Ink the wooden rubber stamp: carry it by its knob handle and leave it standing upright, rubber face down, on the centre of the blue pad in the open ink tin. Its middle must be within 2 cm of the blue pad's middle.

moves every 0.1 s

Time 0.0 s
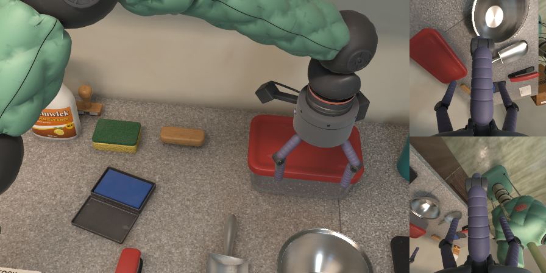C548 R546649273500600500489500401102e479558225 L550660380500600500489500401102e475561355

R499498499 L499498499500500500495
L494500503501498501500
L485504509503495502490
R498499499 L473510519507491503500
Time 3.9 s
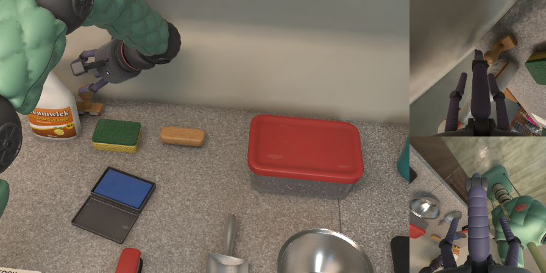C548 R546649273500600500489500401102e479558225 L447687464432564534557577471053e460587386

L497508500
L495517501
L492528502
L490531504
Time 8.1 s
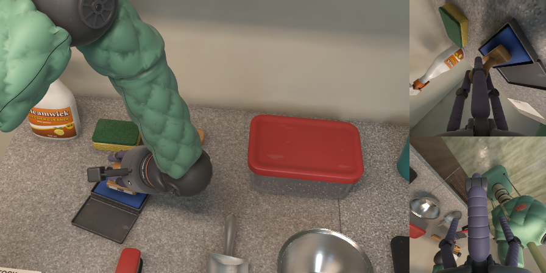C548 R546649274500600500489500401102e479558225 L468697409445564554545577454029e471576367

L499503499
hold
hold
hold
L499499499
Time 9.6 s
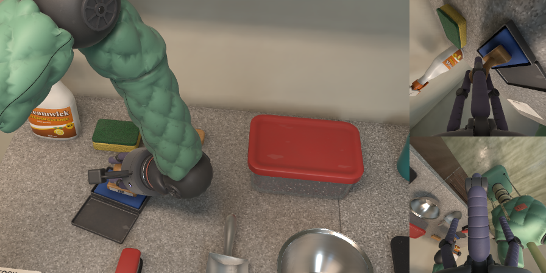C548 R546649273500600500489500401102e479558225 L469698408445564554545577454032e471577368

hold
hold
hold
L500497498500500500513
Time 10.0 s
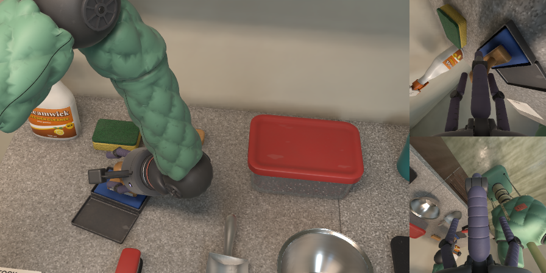C548 R546649273500600500489500401102e479558225 L469698408445564554545577454051e471577368

L504493493500500499500
L511486487501500499519
L518476479
L524469474500500500519
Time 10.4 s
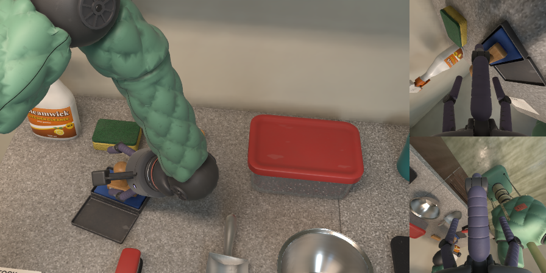C548 R546649273500600500489500401102e479558225 L472694405446564554545577455077e472574365

L526466471
L524468472500500500518
L520472477
L515478482
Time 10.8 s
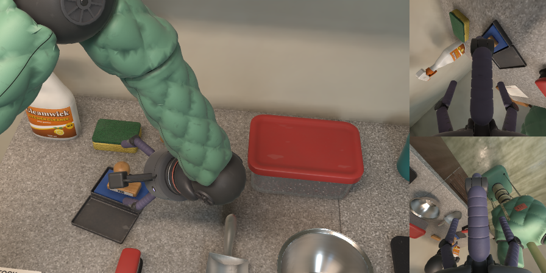C548 R546649273500600500489500401102e479558225 L481684396446564555545577454102e472567358

L509486489
hold
hold
hold
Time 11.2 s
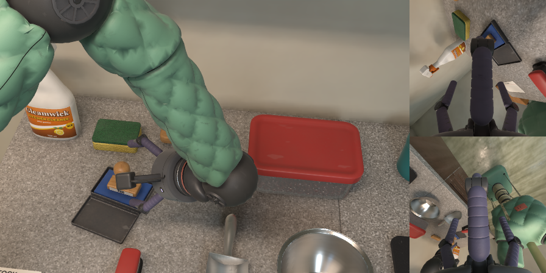C548 R546649273500600500489500401102e479558225 L483681393446564554545577455102e472566356

hold
hold
hold
hold
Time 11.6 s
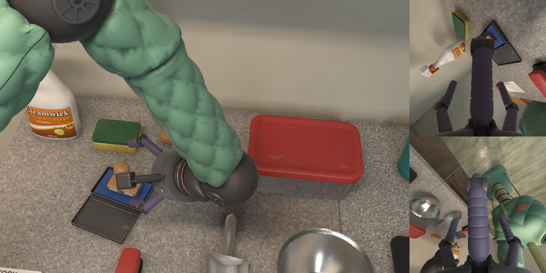C548 R546649273500600500489500401102e479558225 L483681394446564554545577455102e472566356

hold
hold
hold
hold
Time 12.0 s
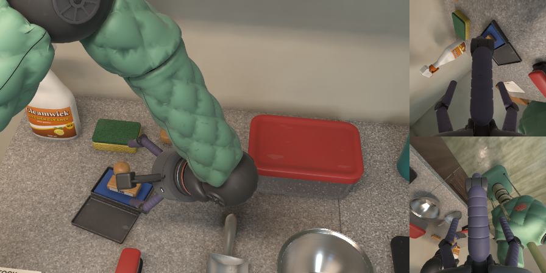C548 R546649273500600500489500401102e479558225 L483681394446564554545577455102e472566356

done
